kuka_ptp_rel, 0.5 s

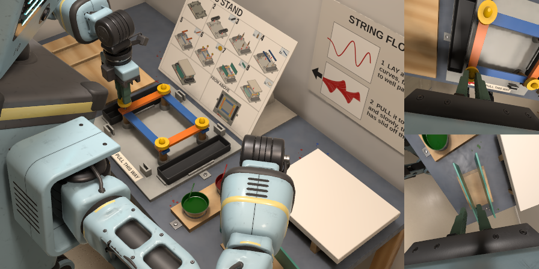R joints 107 98 -78 133 93 -91 -33, 316 -433 138, 0 0 -100, 93 -37 0, 23. L joints 110 31 -84 119 86 -95 79, 409 96 114, 0 0 -100, -13 -99 0, 15. Torso joints 401. Base. Camera -193 -803 995, 51 51 -69, 71 -71 -1

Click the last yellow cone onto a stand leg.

R: PTP_REL {A1 0.13, A2 2.65, A3 -6.86, A4 -0.23, A5 -4.13, A6 5.21, A7 -9.71}
L: PTP_REL {A1 -0.05, A2 0.06, A3 -0.01, A4 0.02, A5 -0.03, A6 0.04, A7 -0.04}
L: GRIP(7.8)
